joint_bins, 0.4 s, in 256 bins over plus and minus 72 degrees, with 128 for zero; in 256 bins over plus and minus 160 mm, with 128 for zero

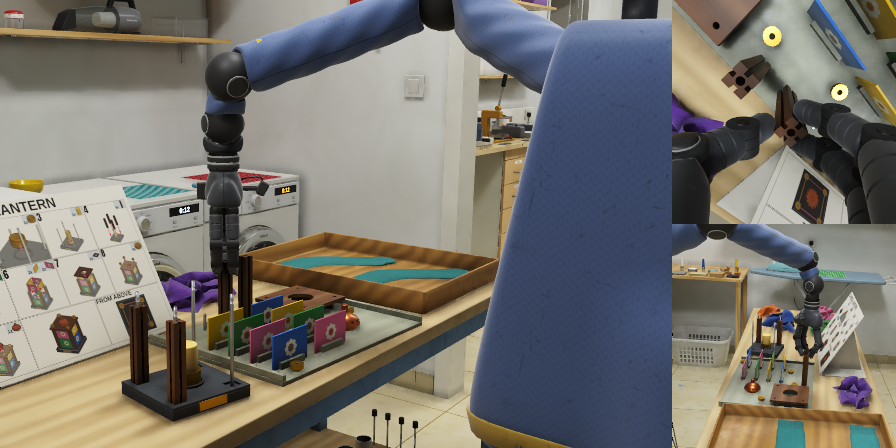R joints 118 24 -127 92 -65 24 21, 845 -153 129, -1 0 -100, -70 72 0, 13, tips 0 -18 176, 15 17 178, -15 16 177. Torso joints 626. Camera -242 975 506, 58 -79 -19, -80 -59 2

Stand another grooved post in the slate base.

134 128 129 129 125 133 129 0 128 128 128 128 128 128 128 128 128 127
